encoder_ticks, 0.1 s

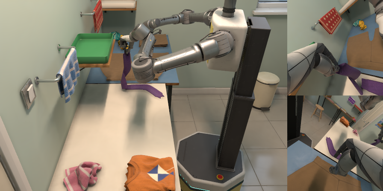R joints 45 63 -46 115 103 -70 -51, 530 -213 162, 0 0 -100, -22 98 0, 22, tips 14 24 134, 16 78 136, 7 47 80, -11 43 72. L joints 66 41 -64 119 34 -71 58, 649 -4 292, 22 -5 -97, -81 54 -21, 0, tips 17 -43 133, 19 -58 134, 7 -49 68, -11 -47 60. Torso joints 770. Base. Camera 166 1436 984, 20 -80 -57, -97 -24 -1
2559,2760,1520,3351,3222,1254,1463,22,14,24,134,16,78,136,7,47,80,-11,43,72,2796,2515,1316,3397,2435,1240,2705,0,17,-43,133,19,-58,134,7,-49,68,-11,-47,60,770,0,0,2048

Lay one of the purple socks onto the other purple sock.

2559,2760,1520,3351,3222,1254,1463,22,14,23,134,16,78,136,7,47,79,-11,44,71,2810,2530,1316,3388,2494,1286,2635,0,17,-53,129,19,-49,130,7,-48,68,-11,-47,60,770,0,0,2048
